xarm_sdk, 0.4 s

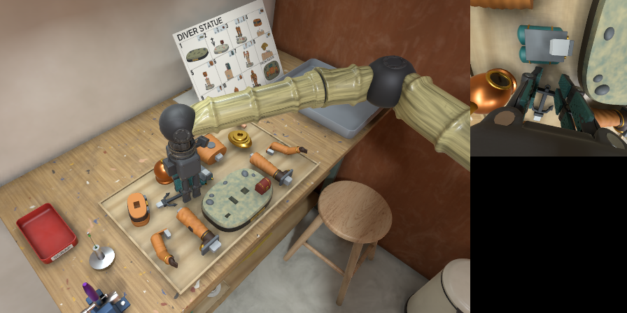R 830 5 25, -1 0 -100, -98 18 1, 33. Base. Camera 373 309 725, 47 -50 -73, -71 -71 3
arm.set_servo_cartesian([830.2, 4.9, 25.2, 179.6, 0.1, -100.6])
arm.set_gripper_position(251)
base.move(0.0, 0.0, 0.0)

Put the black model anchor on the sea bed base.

arm.set_servo_cartesian([830.5, 4.5, 27.8, 179.7, 0.1, -100.6])
arm.set_gripper_position(2)
